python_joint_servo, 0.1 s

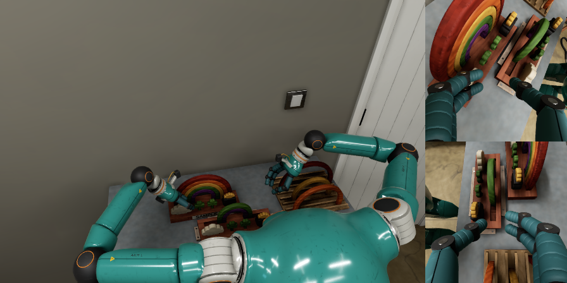R joints 77 65 -55 123 -77 64 -109, 368 -49 152, -4 57 -82, 100 4 -3, 27, tips 0 -22 145, 12 22 147, -12 21 147. L joints 25 81 -8 115 -69 73 -116, 388 277 114, 9 -58 -81, -86 -46 23, 40, tips 0 29 146, 12 -28 147, -12 -28 147. Torso joints 473. Base. Camera -372 332 1016, 76 -16 -63, -21 -98 -1
right.servo_j([1.341, 1.126, -0.952, 2.155, -1.343, 1.116, -1.900])
right.gripper.move(0.027)
right.move_thumb(0.000, -0.022, 0.145)
right.move_index(0.012, 0.022, 0.147)
right.move_middle(-0.012, 0.021, 0.147)
left.servo_j([0.433, 1.421, -0.148, 2.011, -1.202, 1.275, -2.031])
left.gripper.move(0.040)
left.move_thumb(0.000, 0.029, 0.146)
left.move_index(0.012, -0.028, 0.147)
left.move_middle(-0.012, -0.028, 0.147)
torso.move(0.473)
base.move(0.000, 0.000, 0.000)

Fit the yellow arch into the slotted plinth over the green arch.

right.servo_j([1.263, 1.295, -0.888, 2.141, -1.203, 1.134, -2.089])
right.gripper.move(0.029)
right.move_thumb(0.000, -0.024, 0.145)
right.move_middle(-0.012, 0.023, 0.147)
left.servo_j([0.435, 1.416, -0.156, 2.008, -1.206, 1.277, -2.030])
torso.move(0.474)
